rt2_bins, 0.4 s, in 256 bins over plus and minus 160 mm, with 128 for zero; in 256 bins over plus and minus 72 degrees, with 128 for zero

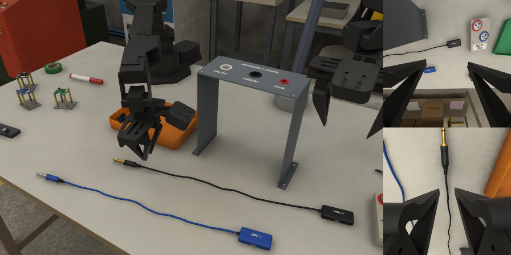R 474 -146 54, -4 2 -100, -95 -31 3, 24. L 359 215 216, 1 3 -100, -5 100 3, 66. Camera 858 273 531, -64 -49 -59, -60 80 -1

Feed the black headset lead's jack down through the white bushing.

0 125 141 104 129 128 130 188 128 128 128 128 128 128 0
